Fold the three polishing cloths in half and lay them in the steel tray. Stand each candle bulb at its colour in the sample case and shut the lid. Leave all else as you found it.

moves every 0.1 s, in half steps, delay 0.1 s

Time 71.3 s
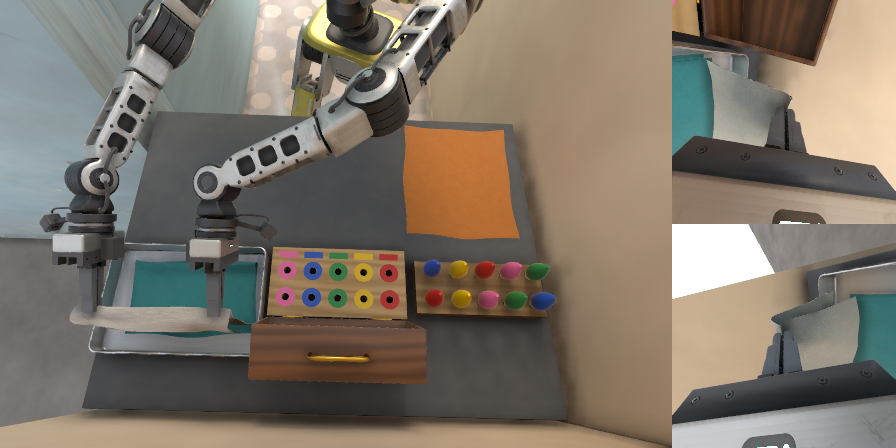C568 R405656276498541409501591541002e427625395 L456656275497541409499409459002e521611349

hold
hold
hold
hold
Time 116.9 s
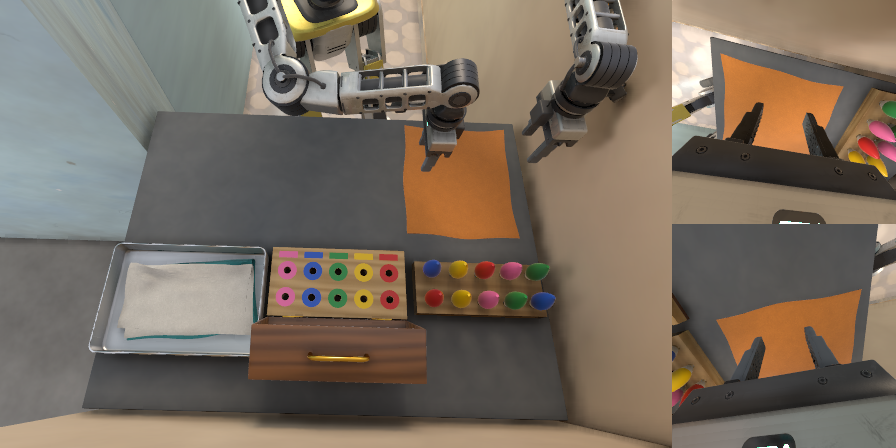C568 R556670363500600500502500600056e486629372 L607658362500600500497500400056e612605434

R500522500 L500536500
R502536501 L501556503
R501544503 L501570503
R501548503 L501576503
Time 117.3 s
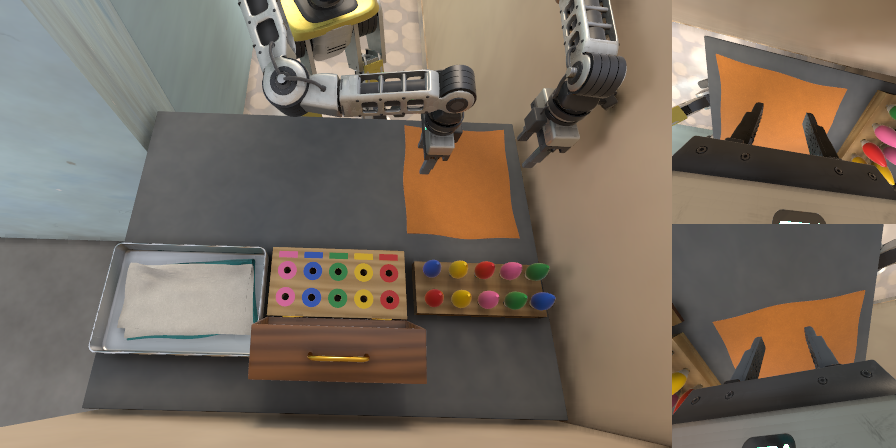C568 R556675364500600500502500600056e485631373 L607665362500600500497500400056e612608434

R502548501 L502576501
R501548503 L502576501
R501546503 L502574501
R501536503 L502560501
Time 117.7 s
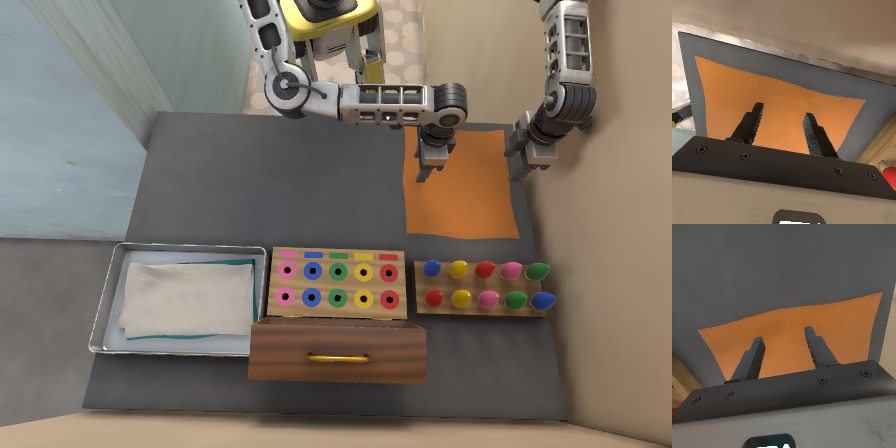C568 R556685364500600500502500600056e485635374 L608681363500600500497500400056e611617434

R501528503 L502544501
R502522501 L500530500
R500520500 L499524502
R500516500 L500516500
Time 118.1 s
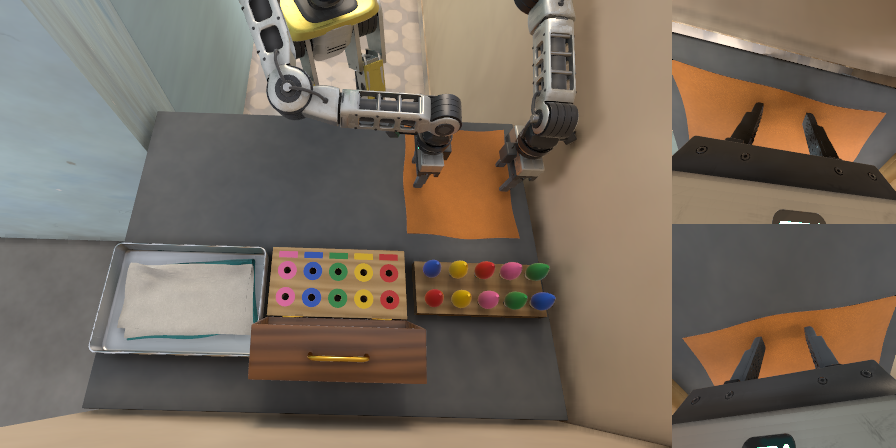C568 R557692364500600500502500600056e485638376 L608692363500600500497500400056e609622433

R500512500 L500512500
R500508500 L500508500
hold
R500502500500500500497 L500502500500500500497
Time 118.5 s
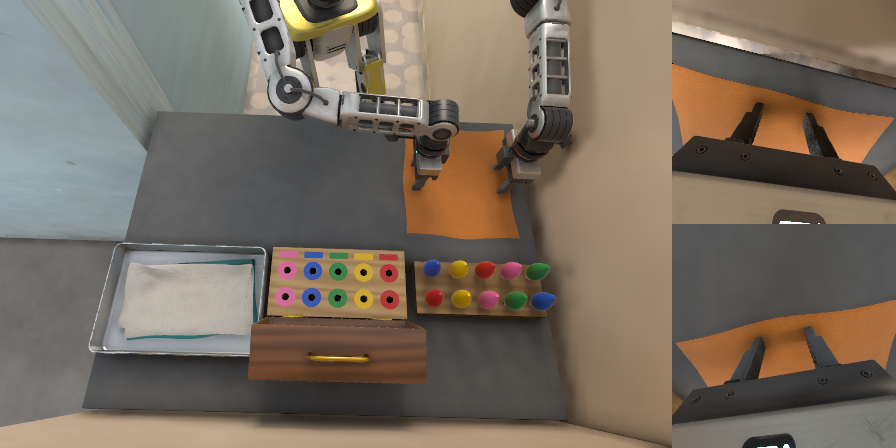C568 R557695364500600500502500600056e485639376 L608695363500600500497500400056e608623433

hold
hold
hold
hold
R500502500500500500493 L500502500500500500493
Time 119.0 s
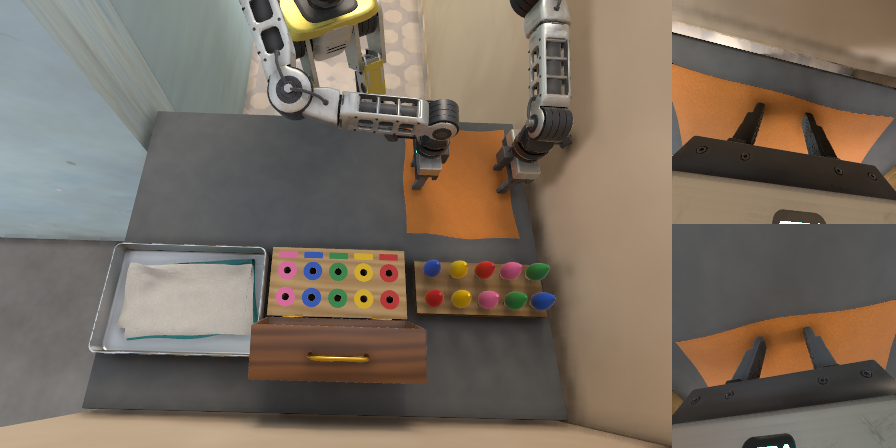C568 R557695364500600500503500600053e485639376 L608695363500600500497500400053e608623433

hold
R500502500500500500497
hold
hold
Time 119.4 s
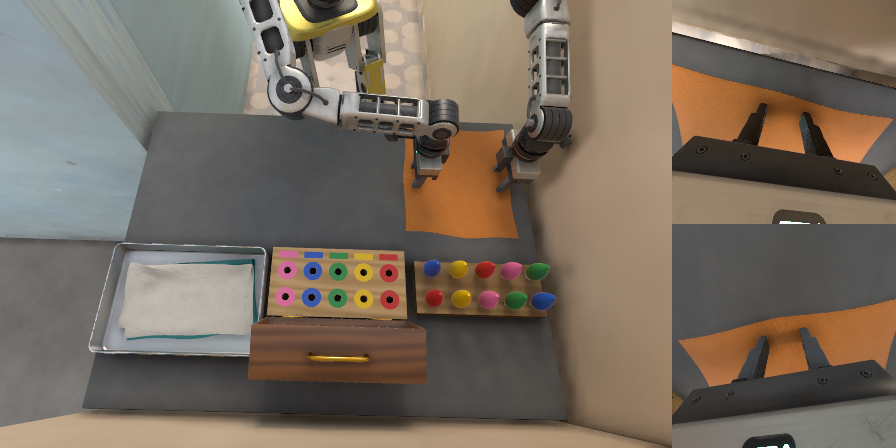C568 R557695364500600500503500600044e485639376 L608695363500600500497500400046e608623433

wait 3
R500502500500500500503
hold
hold
R500502500500500500497
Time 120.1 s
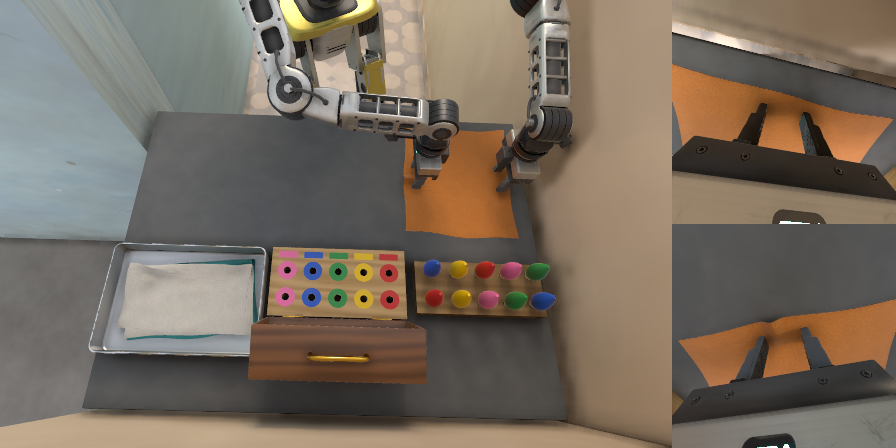C568 R557695364500600500503500600046e485639376 L608695363500600500497500400046e608623433

hold
hold
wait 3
R500502500500500500503
hold
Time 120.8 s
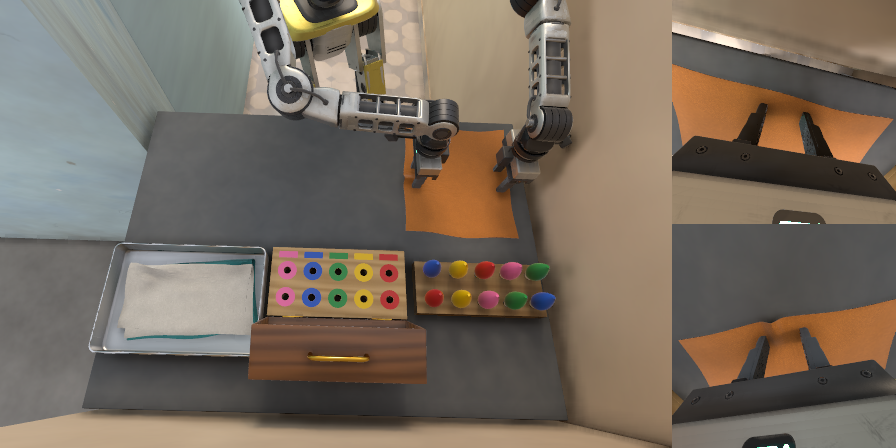C568 R557695364500600500503500600044e485639376 L608695363500600500497500400046e608623433

hold
R500502500500500500497
hold
hold
hold
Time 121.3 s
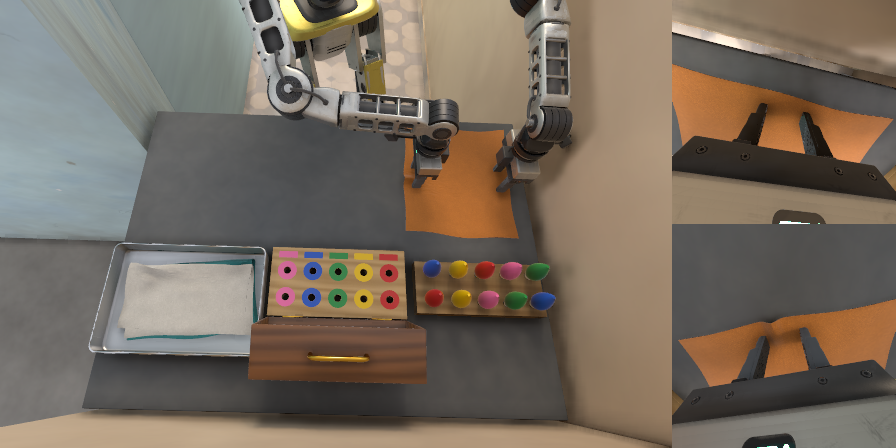C568 R557695365500600500502500600044e485639376 L608695363500600500497500400046e608623433

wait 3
R500502500500500500503
hold
R500502500500500500497
hold
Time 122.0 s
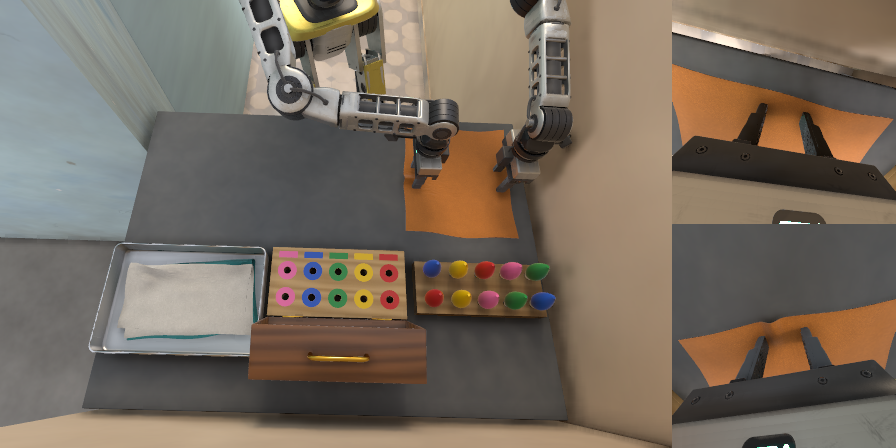C568 R557695365500600500502500600047e485639376 L608695363500600500497500400046e608623433

hold
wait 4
R500502500500500500503
hold
hold
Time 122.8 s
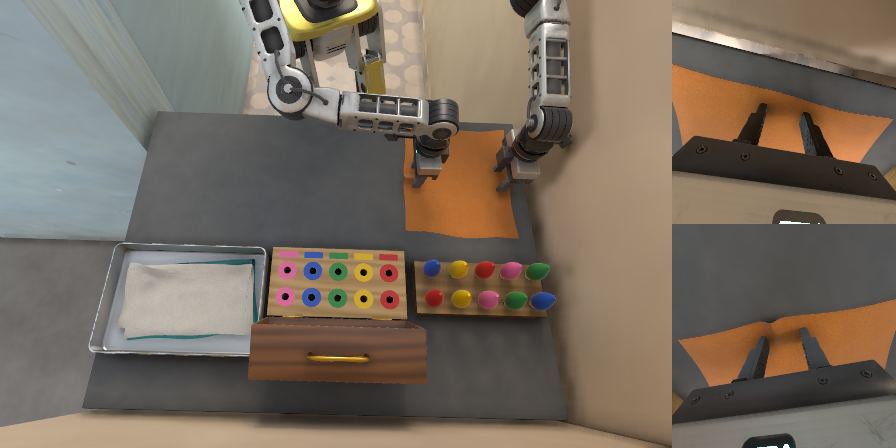C568 R557695365500600500502500600047e485639376 L608695363500600500497500400046e608623433

R500502500500500500497
hold
hold
hold
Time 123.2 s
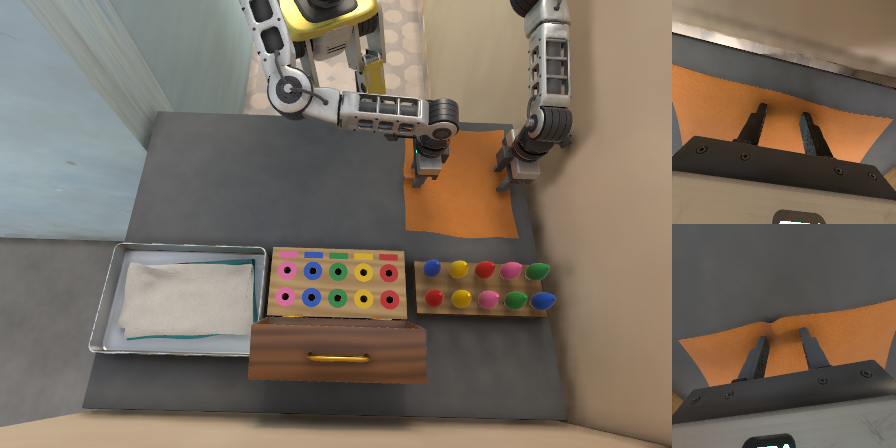C568 R557695365500600500502500600044e485639376 L608695363500600500497500400046e608623433

hold
hold
R500502500500500500503
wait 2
R500502500500500500497
hold
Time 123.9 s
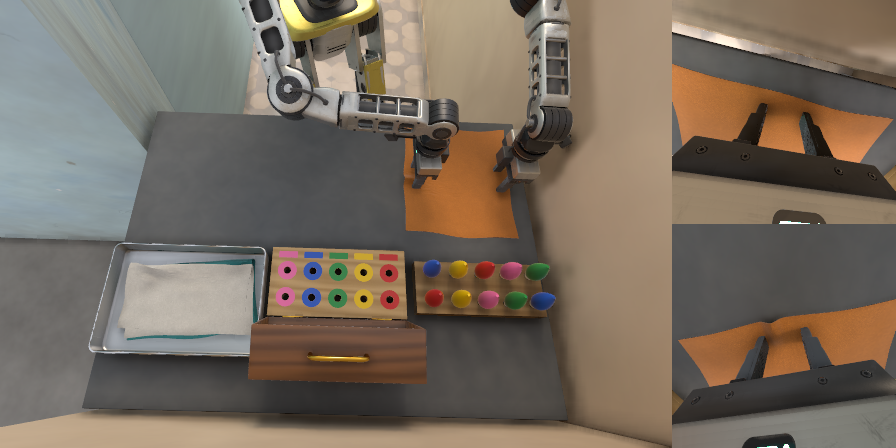C568 R557695365500600500502500600046e485639376 L608695363500600500497500400046e608623433

R501502498500500500493 L500502500500500500490
hold
hold
hold
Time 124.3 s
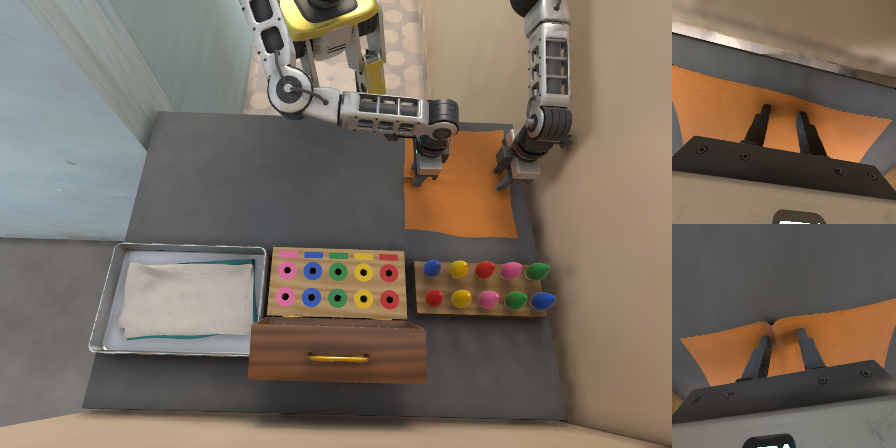C568 R557695365500600500502500600037e485639376 L608695363500600500497500400036e608623433

R500502500500500500490 L500502500502500501490
hold
hold
hold
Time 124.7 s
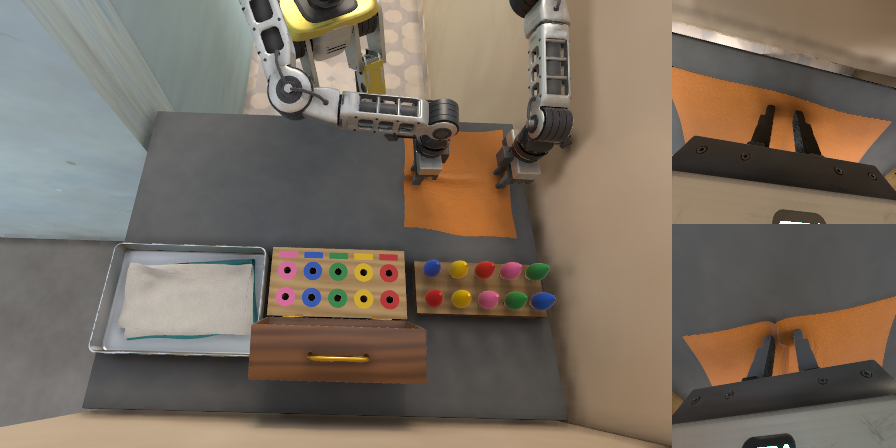C568 R557695365500600500502500600027e485639376 L608695363500600501497500400026e608623433

R500502500500500500490 L500502500500500500492
hold
hold
hold
R501502498500500500492 L500502500500500500491
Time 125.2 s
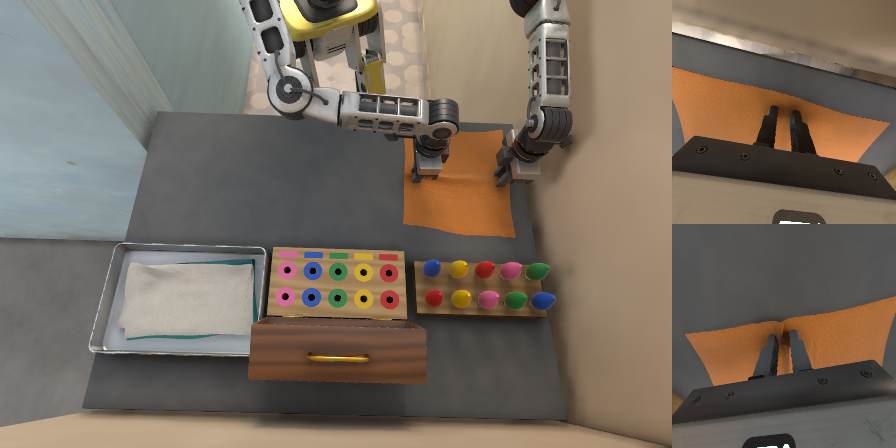C568 R557695365500600500502500600017e485639376 L608695363500600500497500400018e608623433

hold
hold
hold
R500502500500500500495 L500502500500500500495
L500502500500500500495
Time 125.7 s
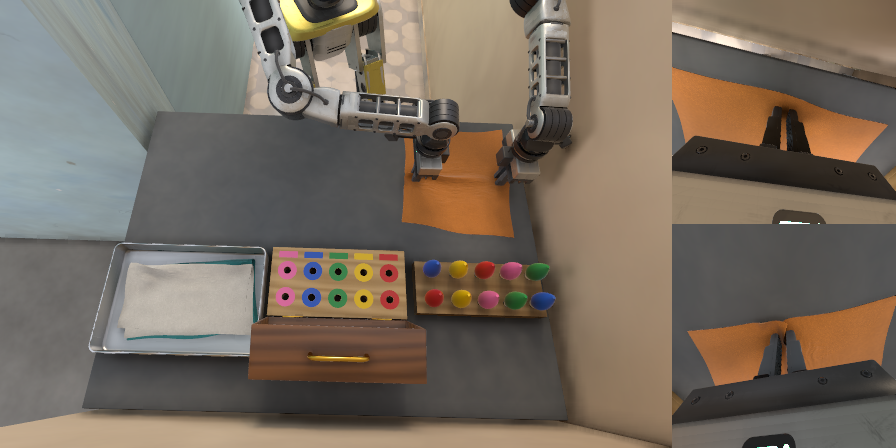C568 R557695365500600500502500600009e486639376 L608695363500600500497500400009e608623433

hold
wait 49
L501494503
L501486503500500500530
L501484503
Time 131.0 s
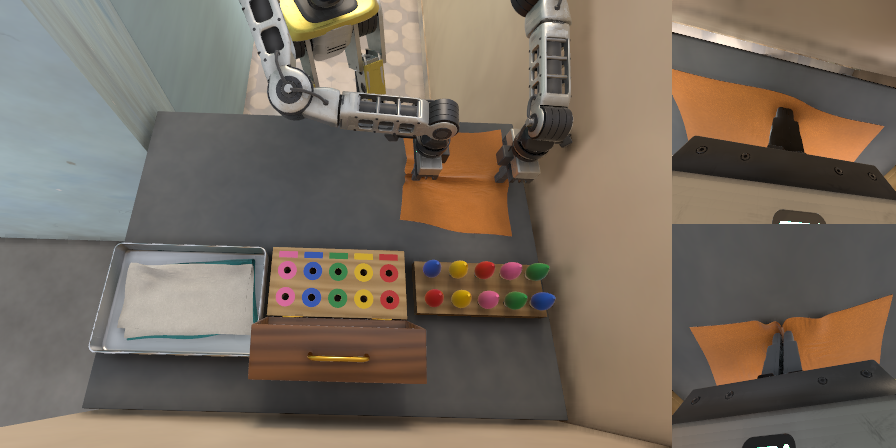C568 R557695365500600500502500600002e485639376 L608694363500600500497500400000e608623433

L500486500500500500540
L499492497500500500530
hold
L500500500
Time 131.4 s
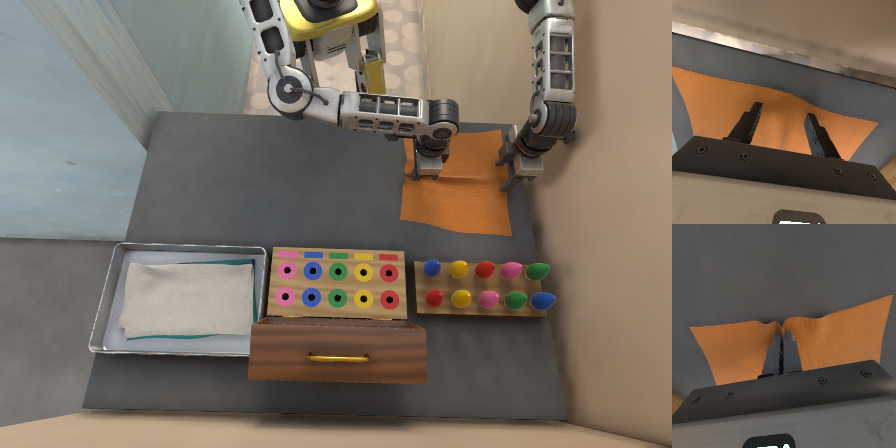C568 R557695365500600500502500600002e485639376 L608692363500600500497500400060e609622434

hold
L500506500
L500514500
L500516500
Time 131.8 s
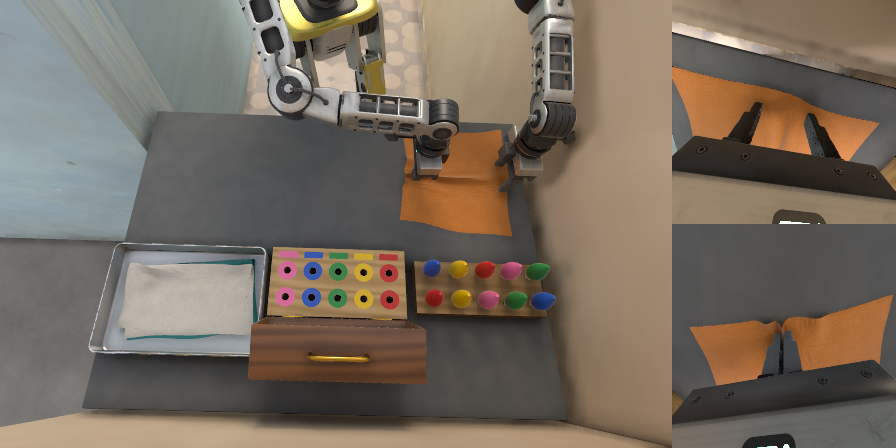C568 R557695365500600500502500600002e485639376 L608693363500600500497500400060e609622434

L500512500
L500510500
L500508500
L500506500
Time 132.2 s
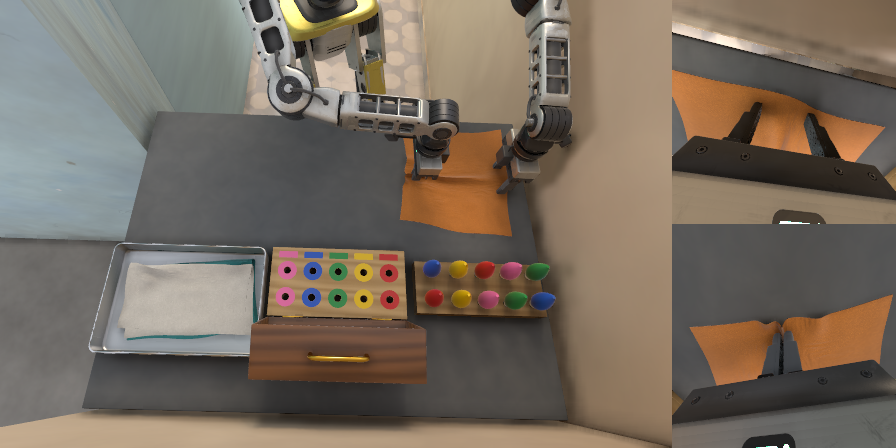C568 R557695365500600500502500600002e485639376 L608695363500600500497500400060e608623433

hold
hold
L500506500502500501490
hold
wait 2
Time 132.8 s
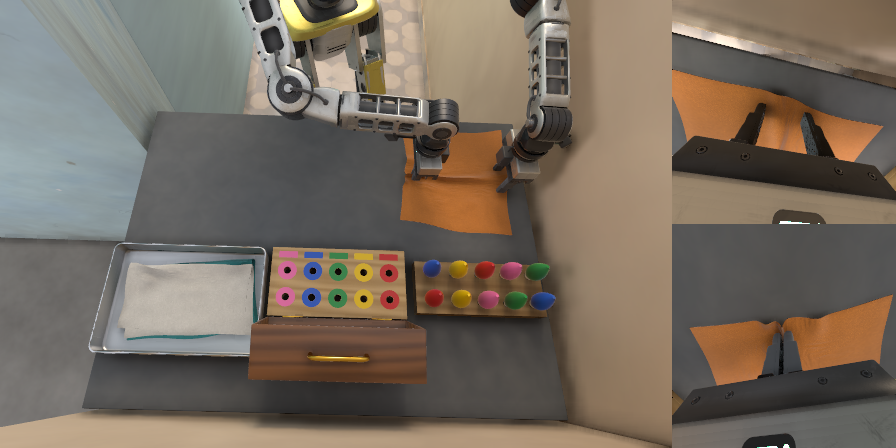C568 R557695365500600500502500600002e485639376 L608695363500600500497500400050e608623433

L499506502500500500490
hold
hold
hold
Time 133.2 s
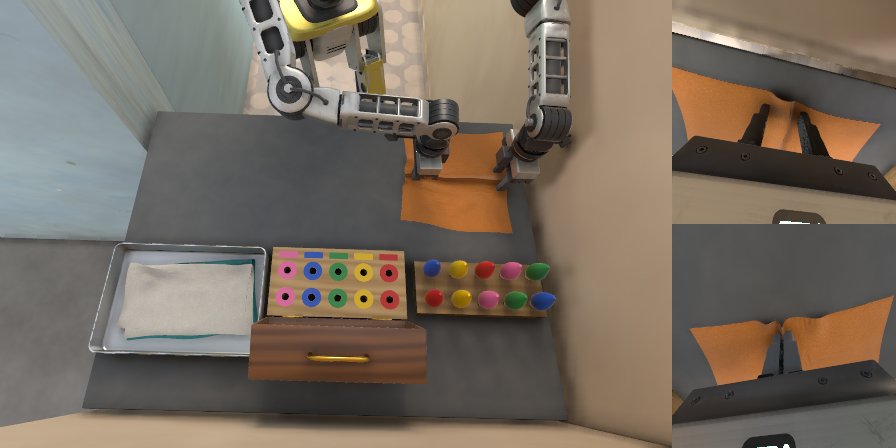C568 R557695365500600500502500600002e485639376 L608695363500600500497500400040e608623433

L501506503502500501490
hold
hold
hold
L501506503502500501490
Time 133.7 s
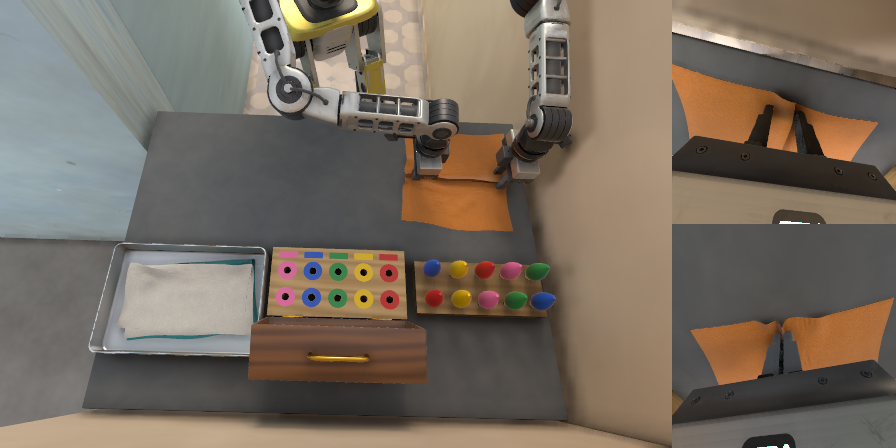C568 R557695365500600500502500600002e485639376 L608695363500600500497500400030e608623433

hold
L501506503500500500497
hold
L501506503502500501492
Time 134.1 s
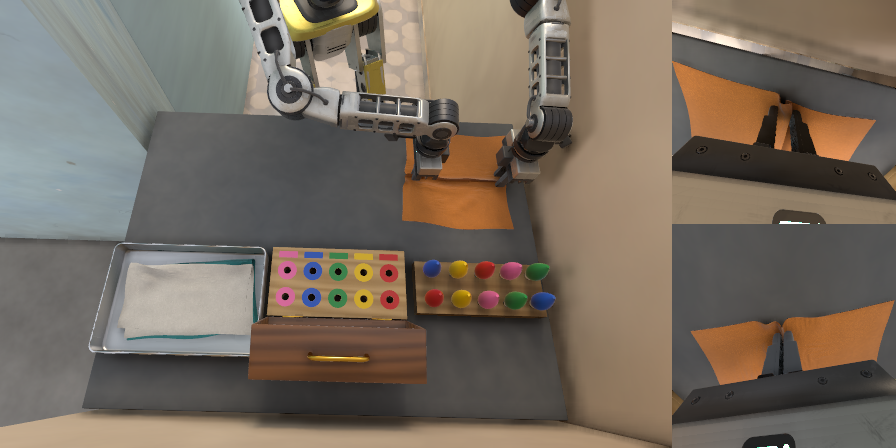C568 R557695365500600500502500600002e485639376 L608695363500600500497500400018e608623433

hold
hold
hold
L501506503500500500494
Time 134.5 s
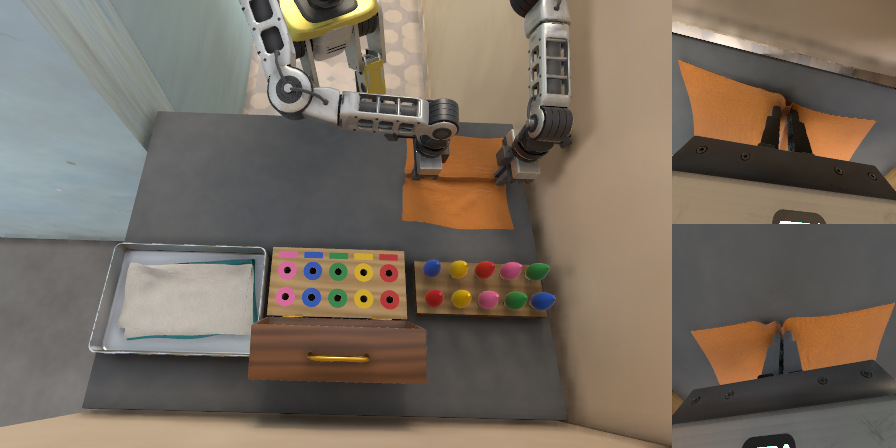C568 R557695365500600500502500600002e485639376 L608695363500600500497500400011e608623433

L501506503500500500494
hold
hold
hold
L502508501500500500490
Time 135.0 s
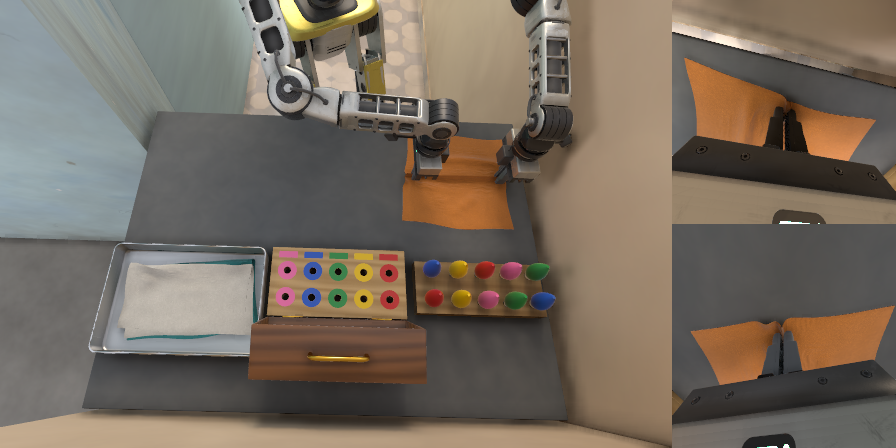C568 R557695365500600500502500600002e485639376 L608694363500600500497500400005e608623433

hold
L502510501
hold
hold
L502508501500500500510
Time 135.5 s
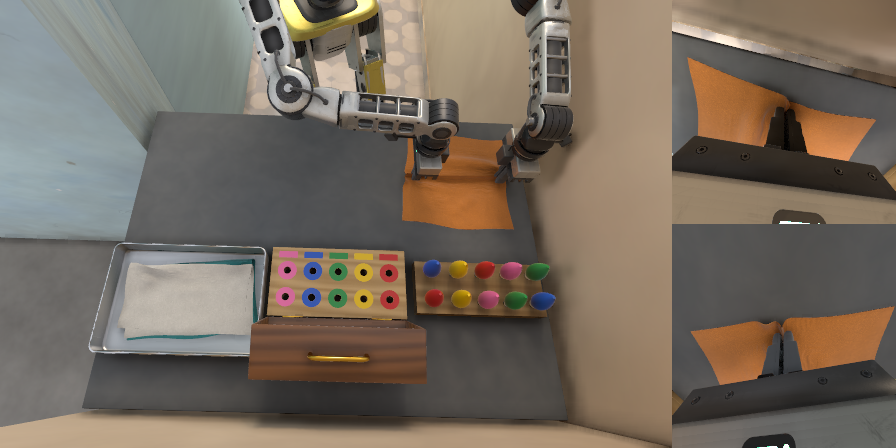C568 R557695365500600500502500600002e485639376 L608694363500600500497500400003e608623433

L502506501500500500517
hold
L500502500500500500516
hold
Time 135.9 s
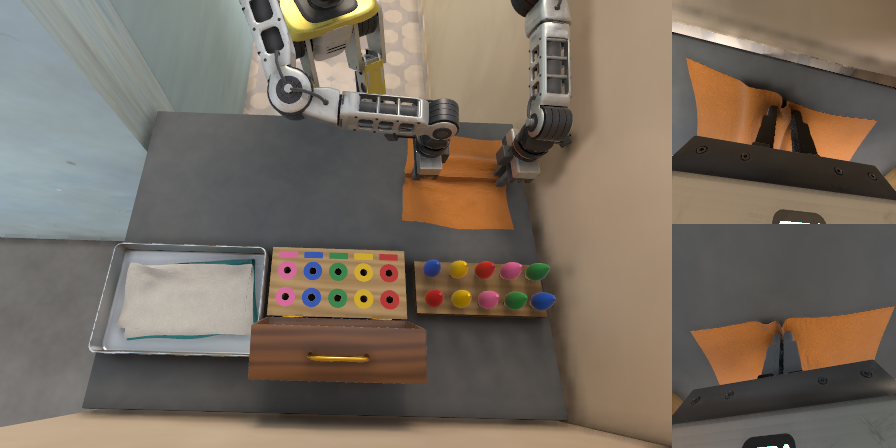C568 R557695365500600500502500600002e485639376 L608695363500600500497500400033e609623433

L500500500500500500504
L500492500
L501484498500500500520
L501482498
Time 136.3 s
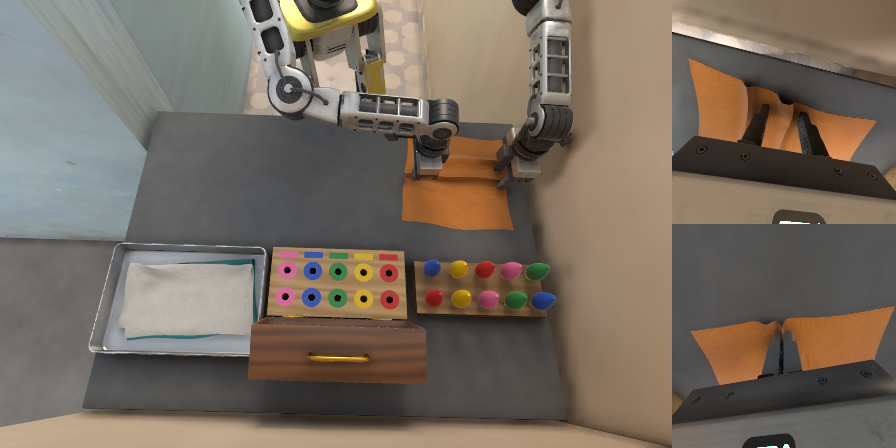C568 R557695365500600500502500600002e485639376 L608694363500600500497500400054e609623433

L500486500
L500492500
hold
hold
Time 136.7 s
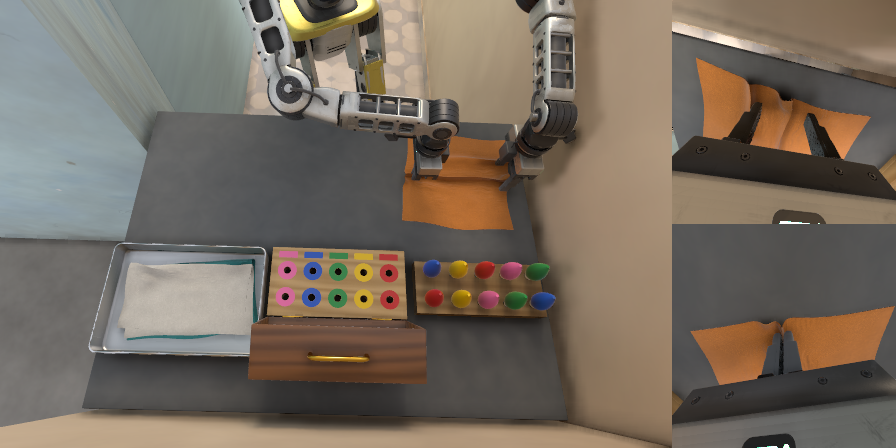C568 R557695365500600500502500600002e485639376 L608691363500600500497500400060e610621434

hold
hold
hold
L499502497
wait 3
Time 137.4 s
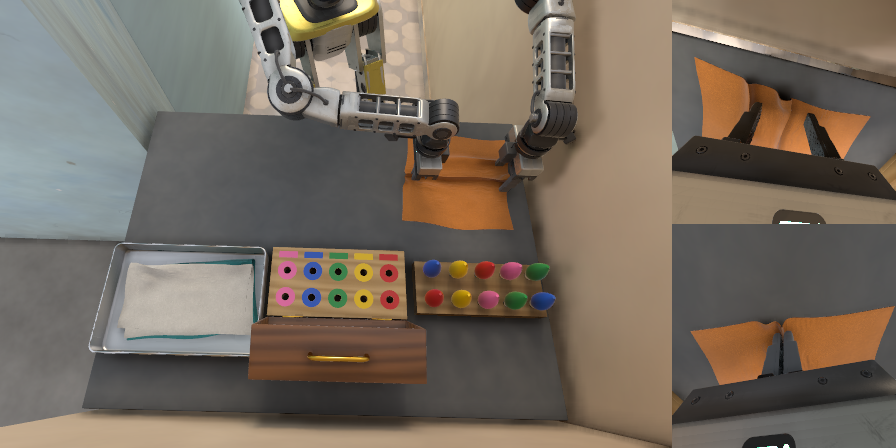C568 R557695365500600500502500600002e485639376 L608691363500600500497500400060e609621433

L499488497
L497478497500500500473
L497480497
L500490500
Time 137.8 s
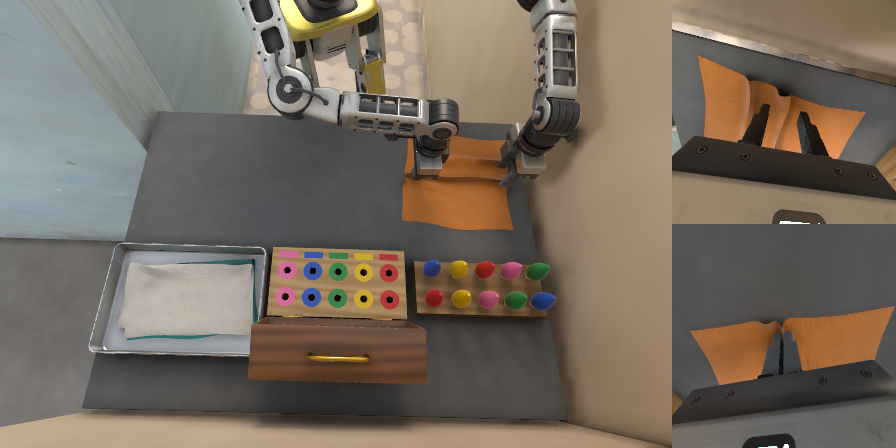C568 R557695365500600500502500600002e485639376 L607688362500600500497500400033e610620433

hold
L501502498
L501512498
L500520500
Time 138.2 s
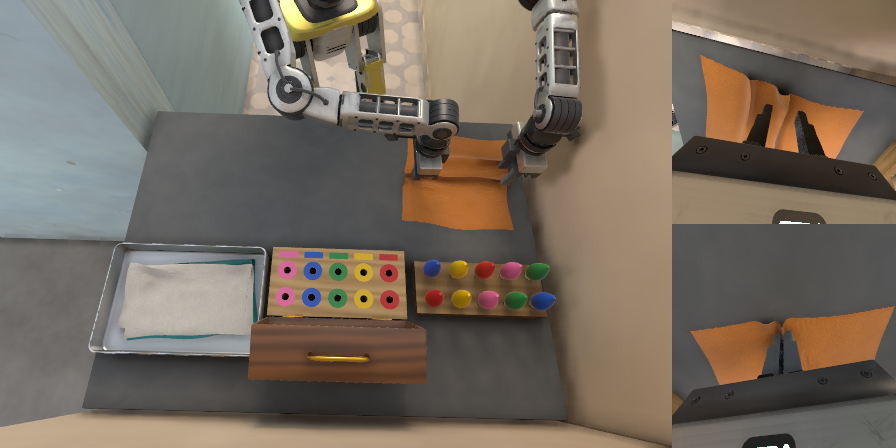C568 R557695365500600500502500600002e485639376 L608688362500600500497500400033e610620433

L499524502
L500524500
L500520500
L500516500
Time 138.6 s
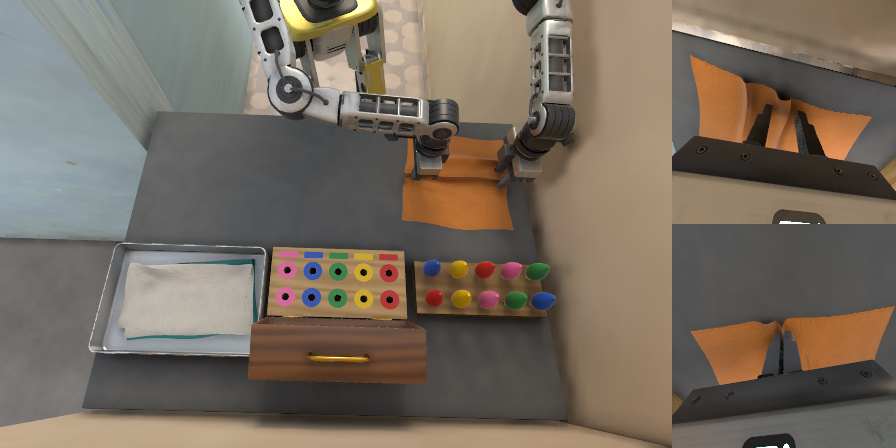C568 R557695365500600500502500600002e485639376 L607693362500600500497500400033e608622433

L500514500
L500510500
hold
hold
hold
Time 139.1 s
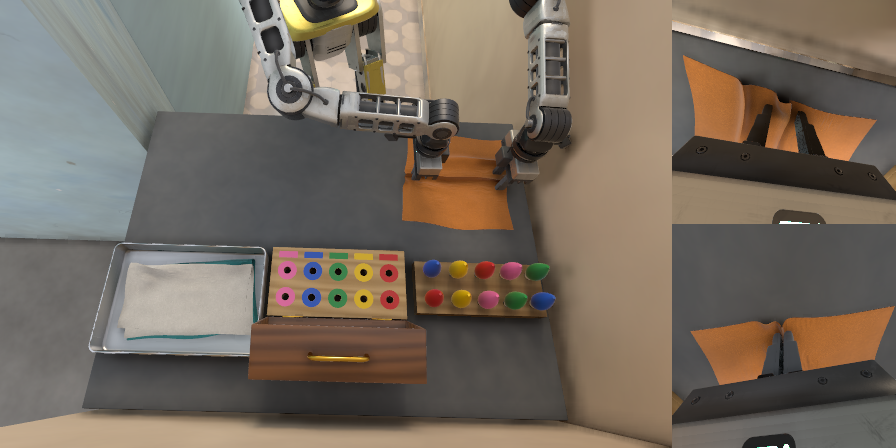C568 R557695365500600500502500600002e485639376 L607695362500600500497500400033e608623433

L500504500500500500490
hold
L502504501502500501497
hold
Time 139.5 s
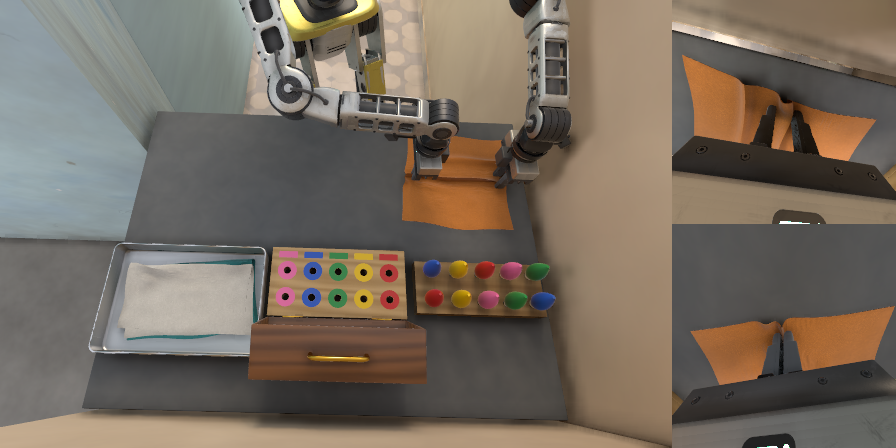C568 R557695365500600500502500600002e485639376 L607695362500600500497500400020e608623433

L500506500500500500490
hold
hold
hold
L499506502502500501494
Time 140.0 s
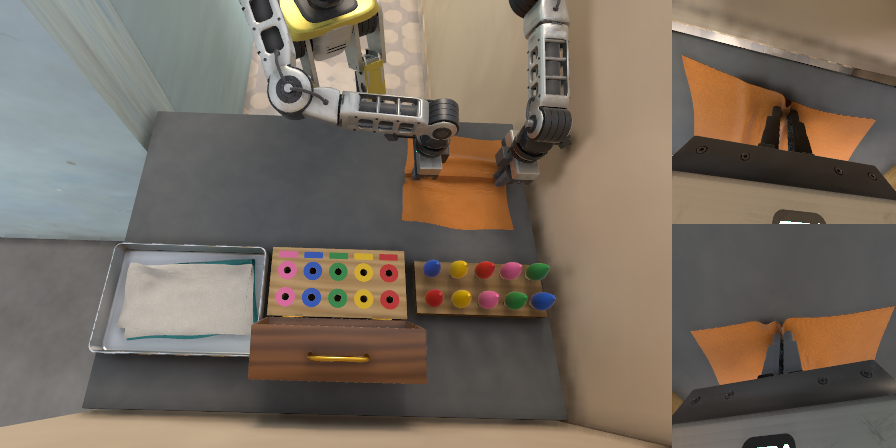C568 R557695365500600500502500600002e485639376 L607695362500600500497500400011e607623432

L499506502502500501494
R501504498 L502508501500500500500
hold
hold
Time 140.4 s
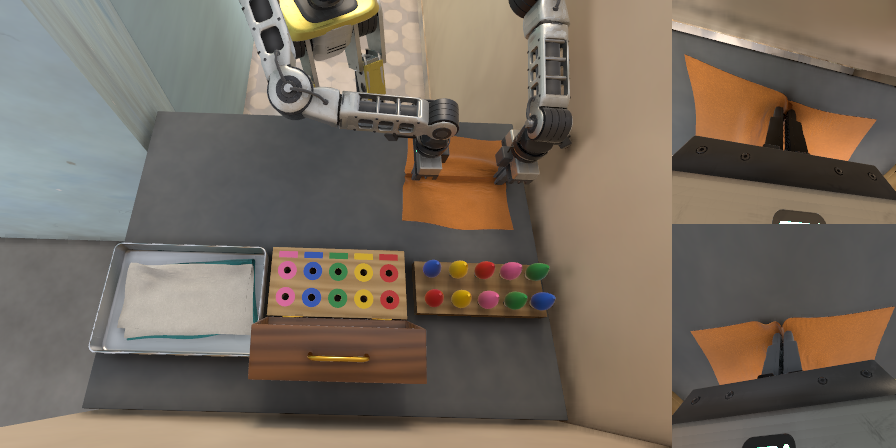C568 R557695365500600500502500600002e486639376 L607695362500600500497500400004e607623432

L500508500500500500490
hold
L503508499
hold
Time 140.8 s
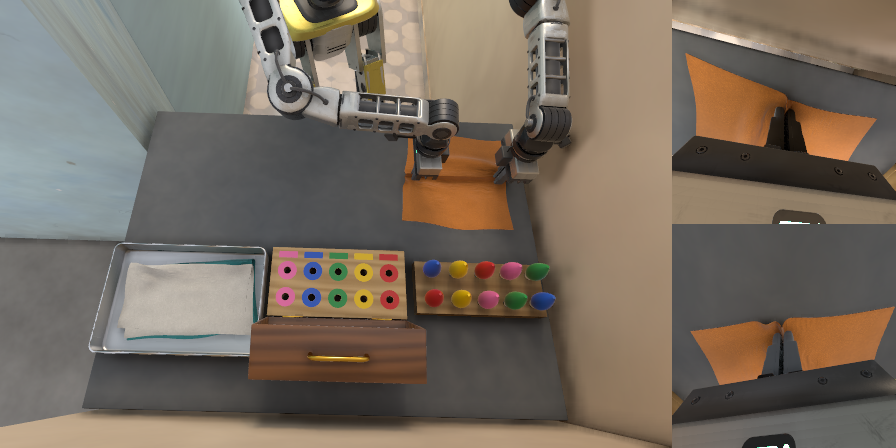C568 R557695365500600500502500600002e486639376 L607695362500600500497500400003e608623432

hold
L504508501500500500510
L503506503500500500522
L504506506
L504508508500500500540
L505508510501500498540
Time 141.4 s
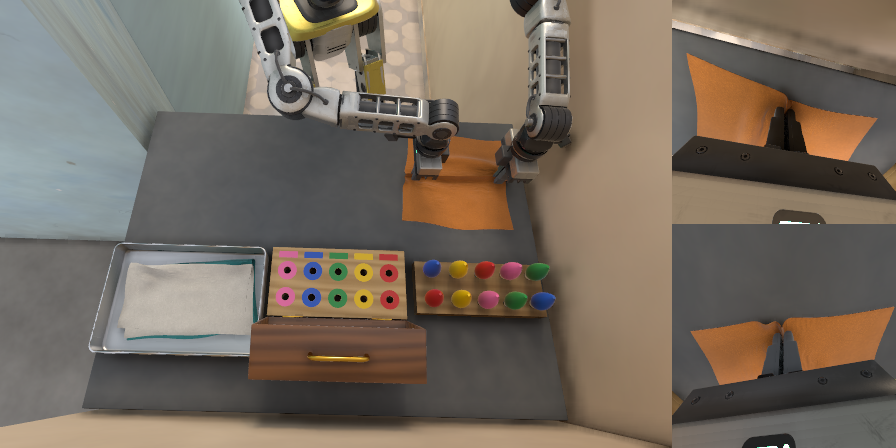C568 R557695365500600500502500600002e486639376 L607694363499600500497500400002e608623433

L503504510500500500537
L502504507
L500502504
L500496504
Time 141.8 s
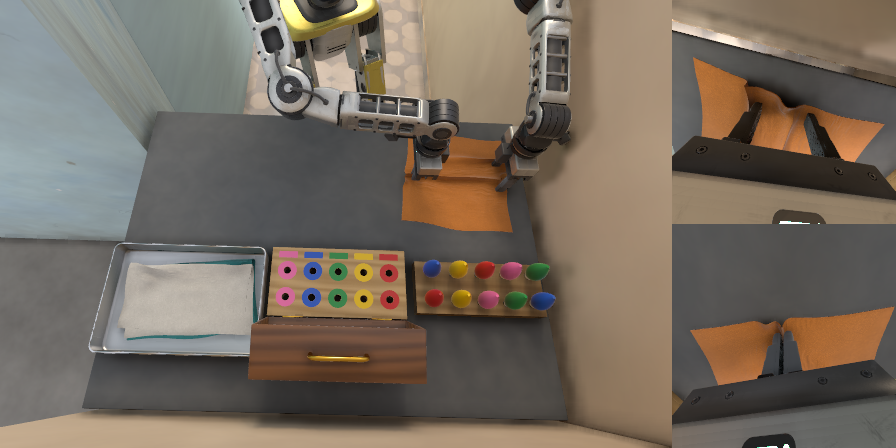C568 R557695365500600500502500600002e486639376 L608695365499600500497500400060e610623435

L499486502
L501472498
L500466496
L500476496
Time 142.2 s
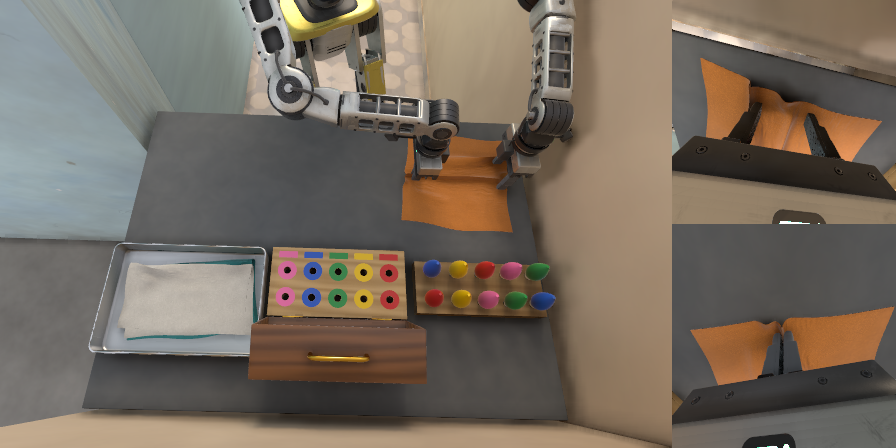C568 R557695365500600500502500600002e486639376 L608692365499600500497500400060e611622435

hold
hold
hold
L501504492503500499487
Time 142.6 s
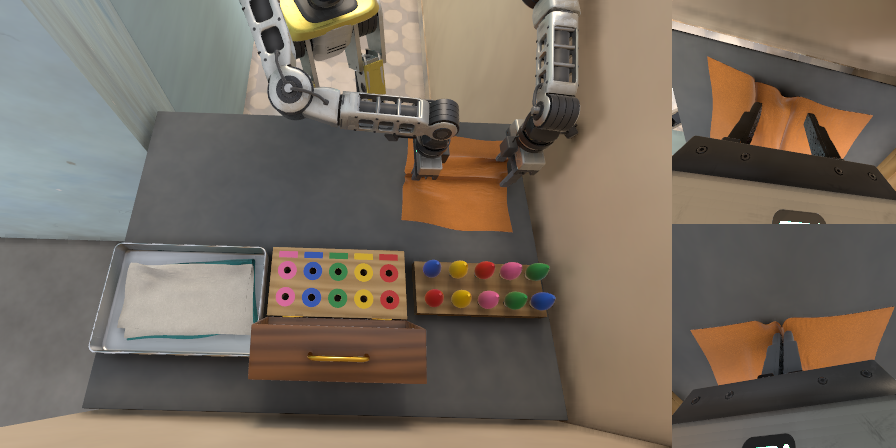C568 R557695365500600500502500600002e486639376 L607689365499600500497500400060e612620435

L500508487504500500484
L497514490504500500500
L499520497
L500522500
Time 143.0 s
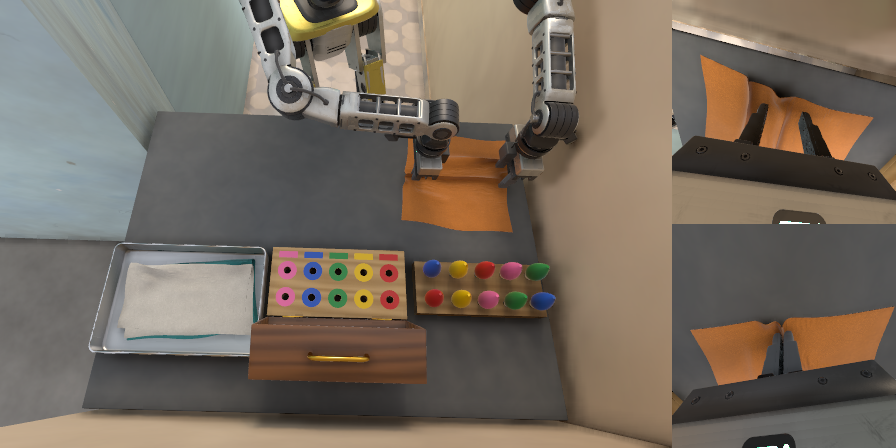C568 R557695365500600500502500600002e486639376 L607691363500600503497503400044e608621432

L501520498
L501516498
L502512501500500500491
L500508504
